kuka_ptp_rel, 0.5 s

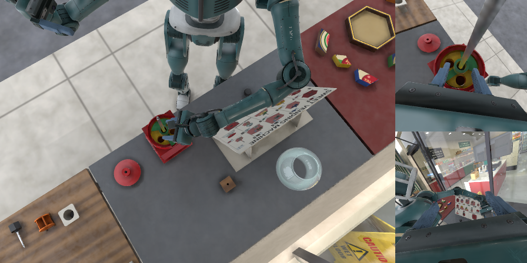R joints 42 53 23 110 -46 88 -12, 330 -279 597, 20 98 -7, 98 -21 -8, 110. L joints 77 18 -90 76 -71 49 -48, 504 -83 189, -4 -68 -73, -100 7 -1, 52. Torso joints 497. Base. Camera 734 52 1145, -24 -3 -97, -11 99 0

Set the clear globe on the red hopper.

R: PTP_REL {A1 -0.05, A2 -0.02, A3 0.07, A4 -0.04, A5 0.01, A6 0.06, A7 -0.03}
L: PTP_REL {A1 6.52, A2 14.32, A3 0.00, A4 13.62, A5 -2.33, A6 0.87, A7 11.94}
L: GRIP(106.1)
